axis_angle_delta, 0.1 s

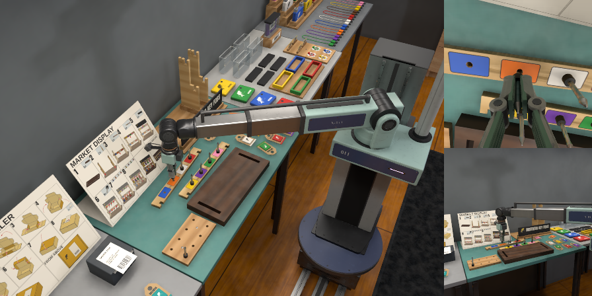R 520 -656 861, 0 0 -100, -97 -26 0, 6. Base. Camera 1497 107 2148, -64 -35 -68, -48 87 0

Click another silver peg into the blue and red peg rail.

position: -0.1 -0.1 -0.3; rotation: -0.30 0.83 0.48 0.1; gripper: 0.0
base: 0.0 0.0 0.0
